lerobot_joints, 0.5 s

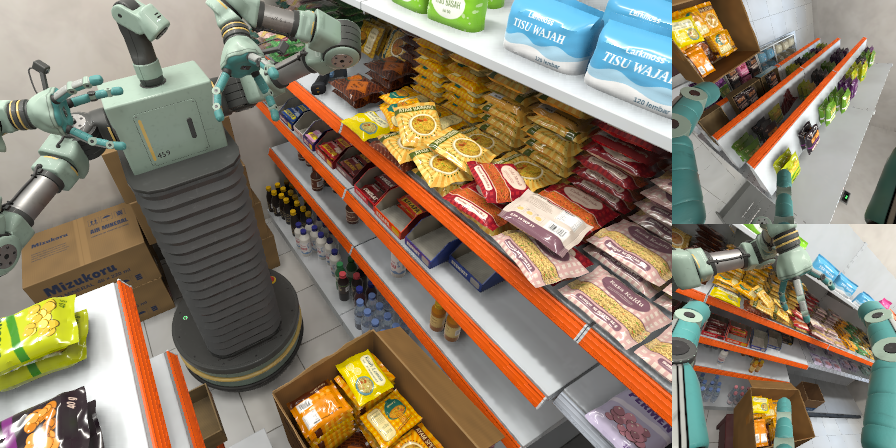R joints 70 41 6 143 -96 87 -85, 282 -112 1365, 26 96 -7, 97 -26 3, 142, tips 0 -82 147, 71 41 147, -71 41 147. L joints 119 40 -57 127 -140 134 50, 427 149 1346, 76 -16 -63, 64 30 71, 142, tips 0 105 133, 63 -37 147, -63 -37 147. Torso joints 387. Camera 1256 -80 1764, -67 32 -67, 48 88 -7
{"right_j1.pos": 70.3, "right_j2.pos": 40.6, "right_j3.pos": 6.0, "right_j4.pos": 142.9, "right_j5.pos": -96.2, "right_j6.pos": 86.6, "right_j7.pos": -84.7, "right_grip.pos": 100, "right_thumb_x.pos": 0.0, "right_thumb_y.pos": -81.8, "right_thumb_z.pos": 146.7, "right_index_x.pos": 70.7, "right_index_y.pos": 40.8, "right_index_z.pos": 146.7, "right_middle_x.pos": -70.7, "right_middle_y.pos": 40.8, "right_middle_z.pos": 146.7, "left_j1.pos": 119.3, "left_j2.pos": 40.1, "left_j3.pos": -56.7, "left_j4.pos": 127.1, "left_j5.pos": -140.3, "left_j6.pos": 133.8, "left_j7.pos": 50.3, "left_grip.pos": 100, "left_thumb_x.pos": 0.0, "left_thumb_y.pos": 105.2, "left_thumb_z.pos": 132.5, "left_index_x.pos": 63.4, "left_index_y.pos": -36.5, "left_index_z.pos": 146.9, "left_middle_x.pos": -63.4, "left_middle_y.pos": -36.5, "left_middle_z.pos": 146.9, "t1.pos": 387.2}

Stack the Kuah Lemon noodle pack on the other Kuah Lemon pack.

{"right_j1.pos": 70.3, "right_j2.pos": 40.6, "right_j3.pos": 6.0, "right_j4.pos": 142.9, "right_j5.pos": -96.2, "right_j6.pos": 86.6, "right_j7.pos": -84.7, "right_grip.pos": 100, "right_thumb_x.pos": 0.0, "right_thumb_y.pos": -81.8, "right_thumb_z.pos": 146.7, "right_index_x.pos": 70.7, "right_index_y.pos": 40.8, "right_index_z.pos": 146.8, "right_middle_x.pos": -70.7, "right_middle_y.pos": 40.8, "right_middle_z.pos": 146.8, "left_j1.pos": 120.4, "left_j2.pos": 30.1, "left_j3.pos": -78.6, "left_j4.pos": 119.9, "left_j5.pos": -146.4, "left_j6.pos": 130.0, "left_j7.pos": 78.6, "left_grip.pos": 100, "left_thumb_x.pos": 0.0, "left_thumb_y.pos": 105.2, "left_thumb_z.pos": 132.5, "left_index_x.pos": 63.7, "left_index_y.pos": -36.7, "left_index_z.pos": 146.1, "left_middle_x.pos": -63.7, "left_middle_y.pos": -36.7, "left_middle_z.pos": 146.1, "t1.pos": 387.2}
